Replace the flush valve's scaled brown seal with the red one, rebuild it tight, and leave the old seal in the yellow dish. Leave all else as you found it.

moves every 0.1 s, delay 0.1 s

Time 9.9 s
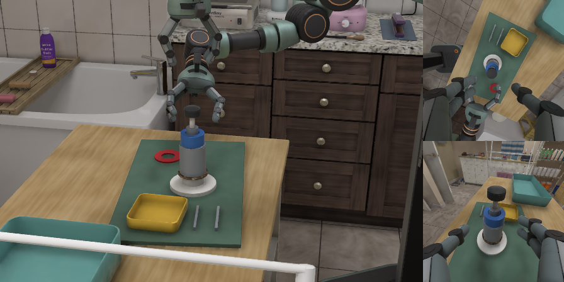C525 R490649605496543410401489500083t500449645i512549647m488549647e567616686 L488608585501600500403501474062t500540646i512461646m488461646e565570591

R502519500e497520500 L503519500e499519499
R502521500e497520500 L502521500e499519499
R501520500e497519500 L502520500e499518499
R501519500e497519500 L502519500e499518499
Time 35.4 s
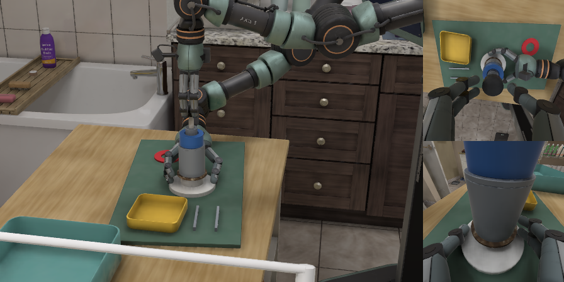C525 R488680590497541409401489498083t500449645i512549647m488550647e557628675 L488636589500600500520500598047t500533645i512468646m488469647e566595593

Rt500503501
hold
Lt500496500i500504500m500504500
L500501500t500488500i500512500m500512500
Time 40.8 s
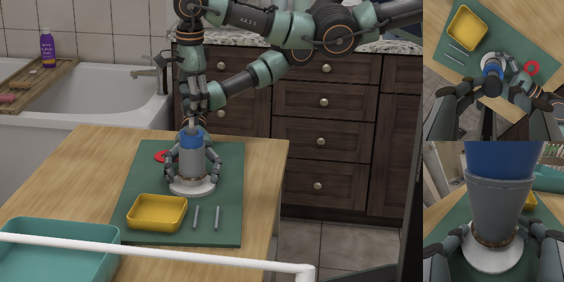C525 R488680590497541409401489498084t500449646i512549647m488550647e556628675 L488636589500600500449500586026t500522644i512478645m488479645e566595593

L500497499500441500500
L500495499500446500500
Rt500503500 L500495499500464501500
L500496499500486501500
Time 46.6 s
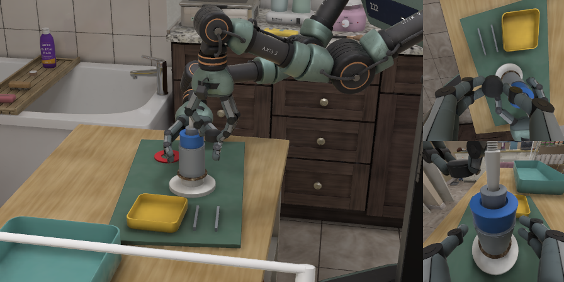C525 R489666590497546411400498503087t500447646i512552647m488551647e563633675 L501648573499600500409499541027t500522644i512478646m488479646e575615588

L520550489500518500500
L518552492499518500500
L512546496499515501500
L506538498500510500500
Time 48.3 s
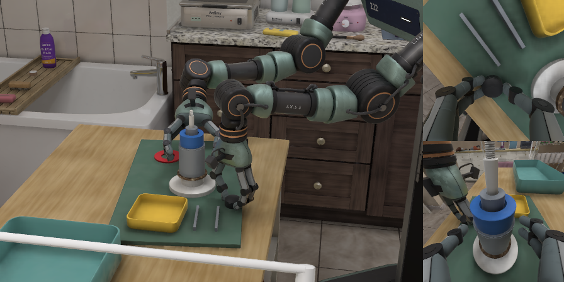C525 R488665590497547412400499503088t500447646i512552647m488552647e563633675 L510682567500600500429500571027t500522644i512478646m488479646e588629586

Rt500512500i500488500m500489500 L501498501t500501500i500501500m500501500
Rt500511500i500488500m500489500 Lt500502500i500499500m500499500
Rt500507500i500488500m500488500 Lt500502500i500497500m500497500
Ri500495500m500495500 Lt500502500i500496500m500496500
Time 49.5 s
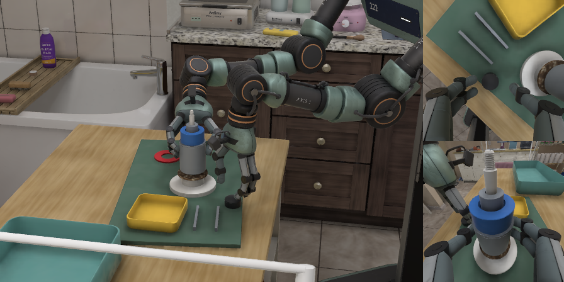C525 R489662590497547412400499503054t500464645i512535646m488535646e564633675 L510674568484599500444491582055t500536645i512464647m488465646e592633588

R501448500m500479495 L497496504498523522500
R501443500t500523494i500481496m500481496 L496497505498524522500
R501445500t500520495i500483497m500483497 L495498505497524522500
R501447500t500519496i500484497m500484497 L494500505497523522500
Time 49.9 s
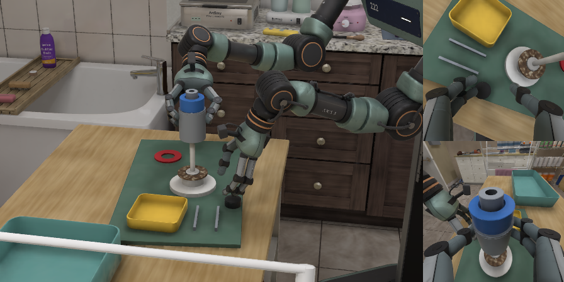C525 R489641590497547412400499503053t500464645i512535646m488535646e563631672 L507672570455589509480481596055t500537645i512464647m488465646e605641589

R500449501t500518496i500485497m500485497 L494501506498524523500
R497463505499501499500 L495501506498524523500
R492479510499503499500t500517496m500486497 L495501506498524522500
R483498518500504500500 L495502506498524522500
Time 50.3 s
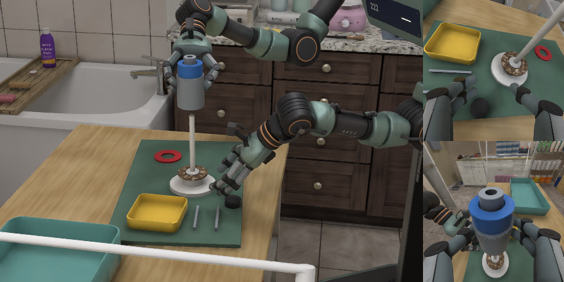C525 R488623591496547412400500504054t500464645i512535646m488535647e558627670 L504672573434571526520484597055t500537645i512464647m488465646e616646583

R473511526500506501500 L495503507498524523500
R470525527500507500500 L495504507498524522500
R470535525500507500500 L496503507498524522500
R472541520500507500500 L498502506498521520500
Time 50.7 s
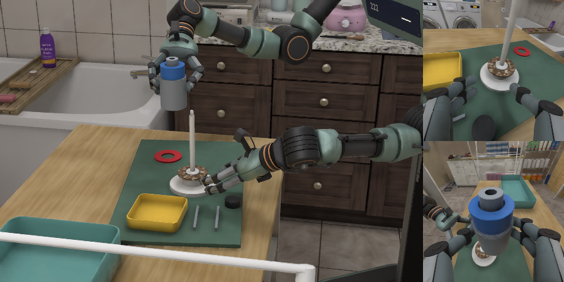C525 R476630601488547413401500513054t500464645i512535646m488535646e554628678 L501674576428550549555498583055t500537645i512464647m488465646e619646575

R474545516499508500500 L502502505498517517500
R478547512500508500500 L503500503499512512500
R480549510500508500500 L503499502499507507500
R484550506500508501500 L502498501499503504500
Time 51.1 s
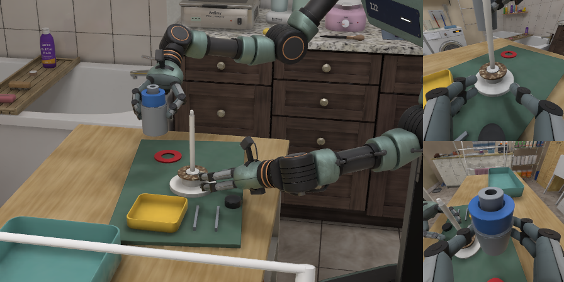C525 R465649608480547414403500523054t500464645i512535646m488535646e553629684 L501674577431536563571513570055t500537645i512464647m488465646e616643570

R487551503500508501500 L502499501500502501500
R493545501 L501499501500501500500
R498533501500503500500 L501499501
R501521501
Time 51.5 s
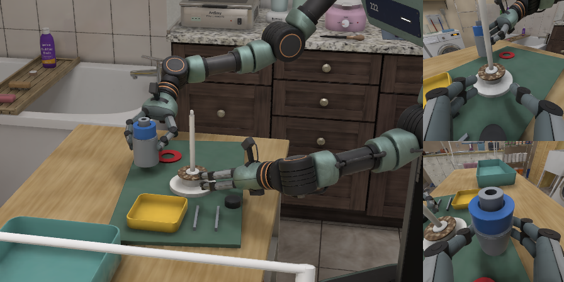C525 R460669609472546416405500531054t500464645i512535646m488535646e551627684 L502674578432535565572514568055t500537645i512464647m488465646e615643570

R502512501
R501504500
hold
R501500501
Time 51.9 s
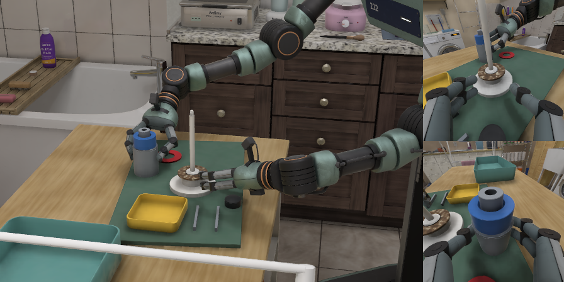C525 R460675609471546416405500532054t500464645i512534646m488535646e550625683 L502674578432535565572514568055t500537645i512464647m488465646e615643570

hold
hold
R502499501t500514497i500489498m500489498 Lt500504500i500496500m500495500
Rt500505500i500496500m500496500 L499499502t500513500i500487500m500487500
R501498500t500499500i500501500m500501500 L490501510m500487500
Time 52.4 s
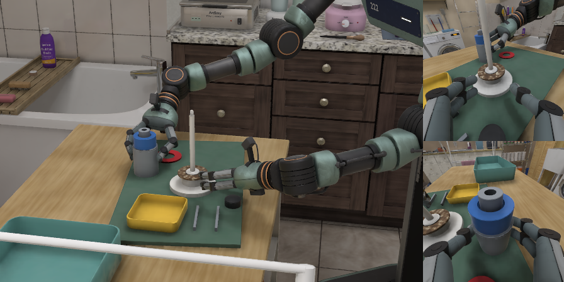C525 R460675609471546416405500533054t500464645i512534646m488535646e549625683 L502674578432535565572514568057t500537645i512464647m488464646e615643570

Rt500498500i500502500m500502500 L480502519
Rt500497500i500503500m500503500 L477502523
R502498503t500496500i500504500m500504500 L480502520
R506496514t500488500i500512500m500511500 L486502515
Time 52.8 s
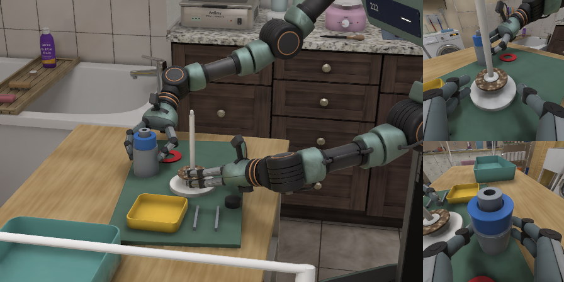C525 R460675609471546416405500533059t500461645i512536646m488537647e549625683 L495675584432534565572514568080t500549645i512452647m488452646e609641574

R510494526t500491500 L491500510
R512492531i500508500 L496499507
R511488528498500501500 L498498503
R507477516495500502500 L500500501
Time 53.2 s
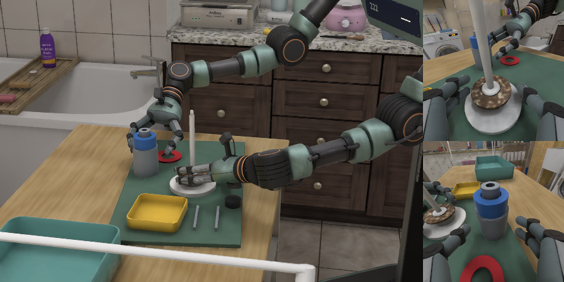C525 R463673617471547416405500533078t500451645i512547647m488546647e555632689 L490676589432535565572514568081t500549645i512452647m488451646e604640577

R503466499492499502500m500501500
R501457481490499503500
R501454470488499504500
R502454463487499504500
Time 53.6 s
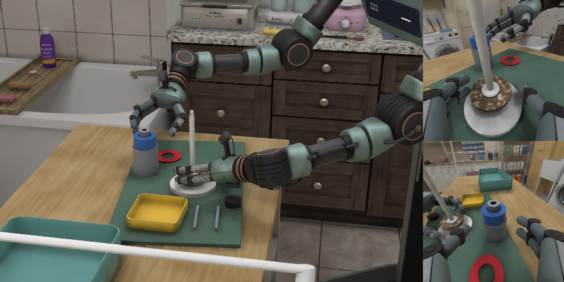C525 R464661618470537412405500532080t500451645i512548647m488548647e559635693 L490676589432535565572514568081t500549645i512452647m488451646e604639577

R503458460488499504500
R506462457488499504500
R510466455488499503500
R514473458488499503500
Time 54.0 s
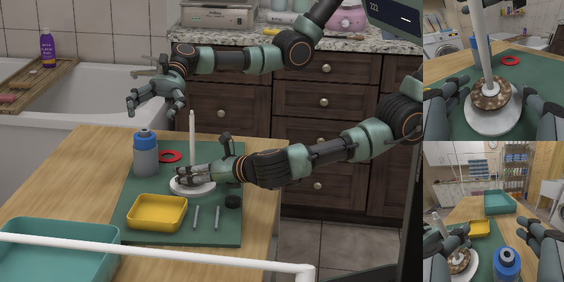C525 R465643601470520407405500531080t500451645i512548647m488548647e558633683 L490676589432535565572514568081t500549645i512452647m488451646e604640577

R516481464490500503500
R514488475493500502500
R509494487497500501500
R505498495498500501500
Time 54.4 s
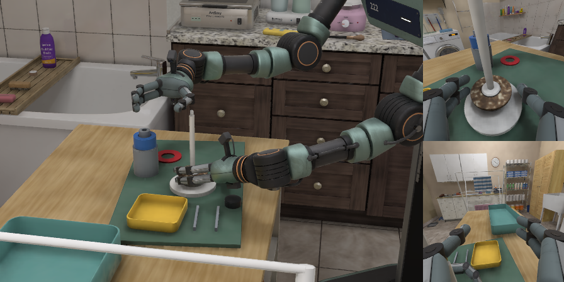C525 R470634586470505405405500530080t500451645i512548647m488548647e561631674 L490676589432535565572514568081t500549645i512452647m488451646e604640577

R503499498
hold
hold
R502499501
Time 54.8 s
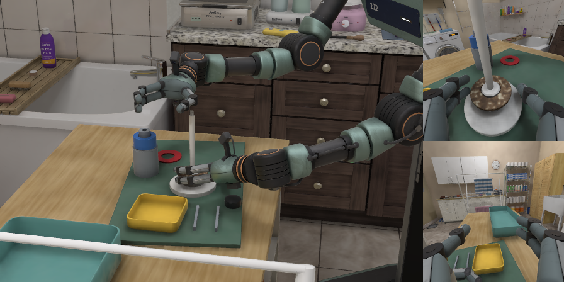C525 R471633584470503405405500530080t500451645i512548647m488548647e562631673 L490676589432535565572514568081t500549645i512452647m488451646e604640577

hold
R501500501
R501505501
R502510502
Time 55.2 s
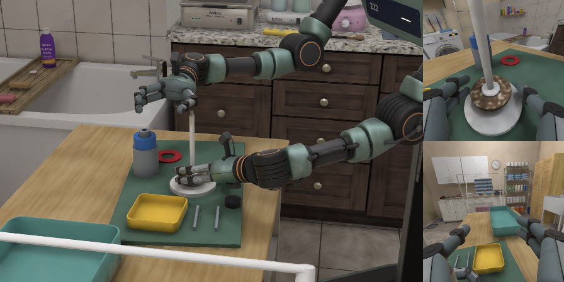C525 R471634584470503405405500530080t500451645i512548647m488548647e562631673 L490676589432535565572514568081t500549645i512452647m488451646e604640577

R502511502
R501509501
R501508501
R501509501 L500499500
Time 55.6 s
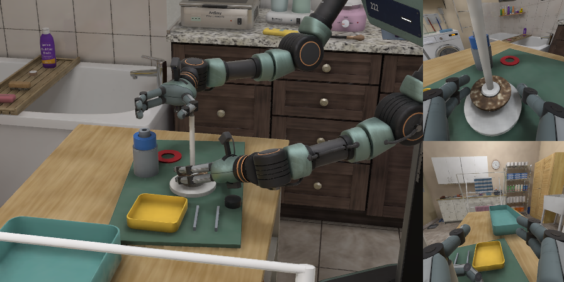C525 R472637584470503405405501530080t500451645i512548647m488548647e561631673 L490676589432535565572515568081t500549645i512452647m488451646e604639577

R501510501
R501510501
hold
Rt500501500
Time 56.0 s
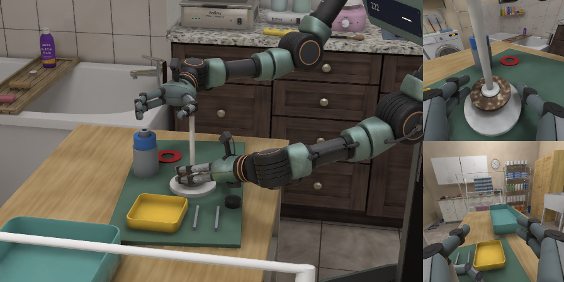C525 R471638584470503405405503530080t500450645i512548647m488548647e561630673 L490676589432535565572515568081t500549645i512452647m488451646e603639577

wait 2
L500500500500500501500t500490500i500508500m500509500
L499500499t500487500i500512500m500513500
Lt500488500i500512500m500513500
Lt500489500i500512500m500499500
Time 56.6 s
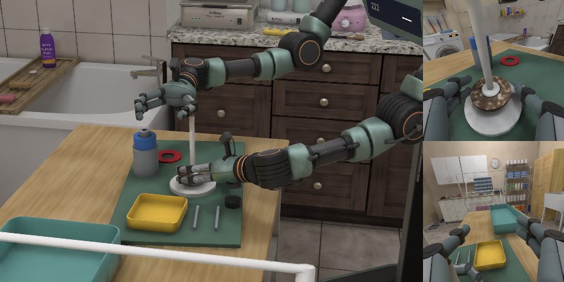C525 R471638584470504405405503530080t500451645i512548647m488548647e561630673 L490676589432534565572515568069t500542645i512457647m488455646e603639576

Rt500501501 Lt500498500i500501500m500502500
Lt500492499i500503500m500508500
Lt500487498i500506499m500516499
Rt500502500 Lt500486497i500508498m500517498
